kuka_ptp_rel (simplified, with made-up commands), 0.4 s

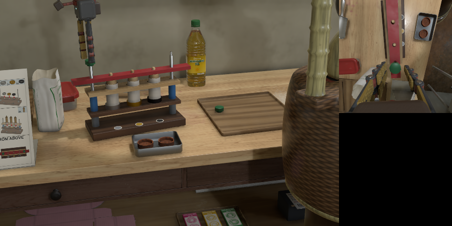R joints -40 56 10 43 0 71 137, 661 522 283, -1 -1 -100, -99 13 1, 48. Torso joints 329. Camera -885 1020 742, 82 -42 -39, -46 -89 -3

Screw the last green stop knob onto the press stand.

PTP_REL {A1 3.28, A2 -13.86, A3 6.29, A4 13.95, A5 -0.05, A6 -6.77, A7 -11.76}
GRIP(50.9)
